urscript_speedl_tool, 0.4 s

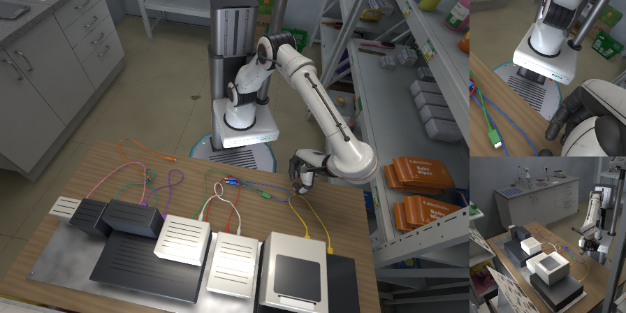R 248 718 387, -15 97 -18, -7 17 98, 6, tips 24 46 154, 26 84 156, 9 61 104, -14 57 93, -30 55 83. Base. Camera 810, 5 82 57, 100 -5 0

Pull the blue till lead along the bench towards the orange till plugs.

speedl(in_tool([-0.010, 0.047, 0.087, -0.38, 0.03, 0.37]), a=5)
rq_move(247)
set_thumb([0.000, 0.003, 0.002])
set_index([0.000, 0.002, 0.000])
set_middle([0.000, -0.001, 0.001])
set_ring([0.000, 0.000, 0.001])
set_little([0.001, -0.001, 0.003])
set_base([0.000, 0.000, 0.000])
